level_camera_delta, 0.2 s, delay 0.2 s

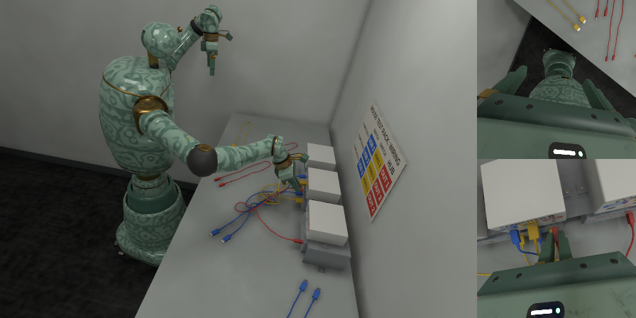R 279 681 739, 56 82 -10, -19 1 -98, 10. L -99 400 1209, 0 100 0, 18 0 -98, 110. Base. Camera 793, 4 60 80, 100 -7 0

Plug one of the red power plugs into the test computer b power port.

R512500498500500500490 L500500500
